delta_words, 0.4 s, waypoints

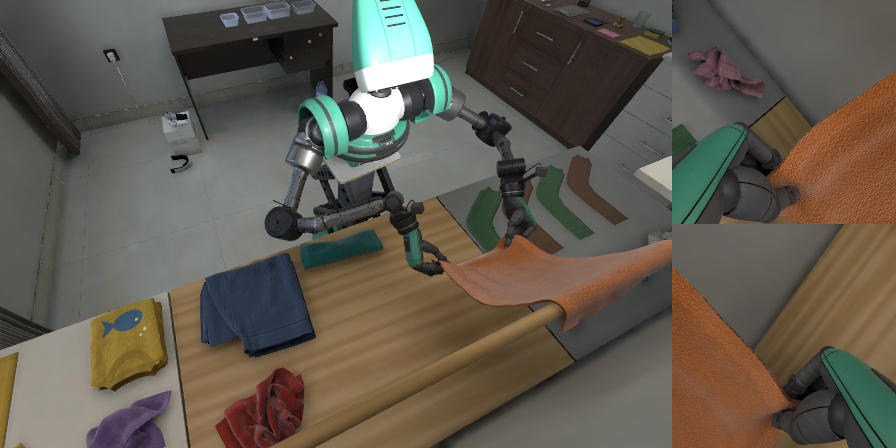R 298 734 418, 90 37 -21, -38 45 -81, 0, tips 12 39 125, 22 51 126, 1 50 126, -12 47 122, -27 49 110. L 494 731 489, -54 37 -76, -82 -46 36, 0, tips 16 -38 125, 22 -51 126, 4 -48 126, -12 -47 122, -27 -49 109. Base. Camera 1738, 1 80 61, 100 -1 0

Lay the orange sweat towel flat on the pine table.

R left 21 down 35 away 55 tipaway 13 tipleft 5 open 1t508537480i497478490m504488494l500500500 L left 22 down 35 away 56 tipaway 13 tipleft 5t504463481i496522489m501511493r500500500l500500500 B500500500
